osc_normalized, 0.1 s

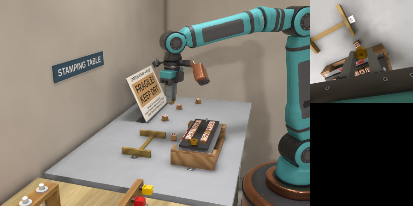R 667 177 161, 1 0 -100, -50 -87 -1, 26. Camera 714 1428 527, 1 -96 -29, -100 -1 -1

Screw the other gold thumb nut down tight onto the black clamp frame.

[-0.156, 0.011, -0.002, 0.010, 0.008, 0.206, 0.65]
